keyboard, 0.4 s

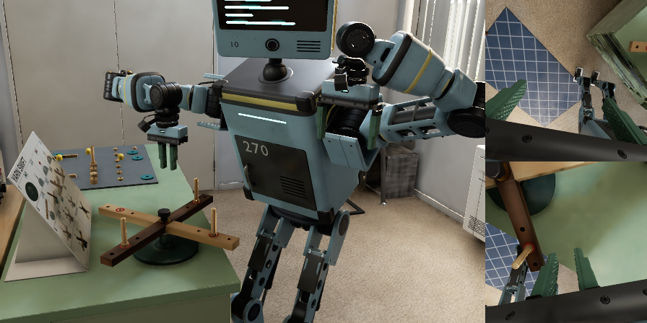R -213 455 1339, 0 100 -1, -89 0 45, 24. L 227 275 1001, -1 100 0, -78 -1 63, 110. Base. Camera 643, 0 31 95, 100 -1 0

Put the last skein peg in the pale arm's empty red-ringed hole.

R> a82 f7 w45
